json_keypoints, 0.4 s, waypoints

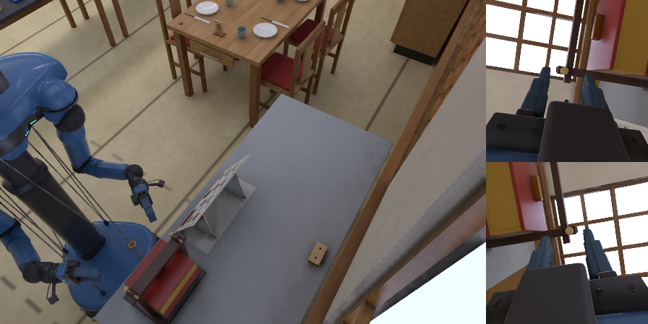R 474 -138 301, 87 49 0, 0 0 100, 44. L 479 141 301, 86 -50 0, 0 0 -100, 45. Base. Camera 1114 -180 1531, -31 48 -82, 84 54 0
{"right": {"points": [369.3, -197.0, 301.3, 473.9, -138.2, 269.2, 473.9, -138.1, 333.1]}, "left": {"points": [374.8, 201.5, 301.4, 478.6, 141.3, 268.7, 478.6, 141.0, 333.6]}, "base": [0.0, 0.0, 0.000]}

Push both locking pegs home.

{"done": true}
